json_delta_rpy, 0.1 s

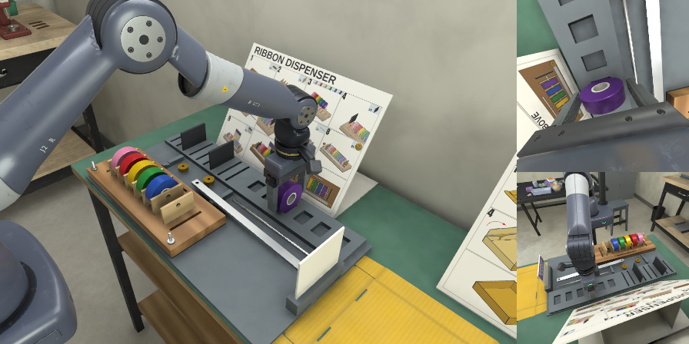R 634 -124 54, 0 0 -100, -100 0 0, 86. Base. Camera 121 -549 637, 55 56 -61, 72 -70 1

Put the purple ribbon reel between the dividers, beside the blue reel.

{"arm": {"grip": 0.60}}
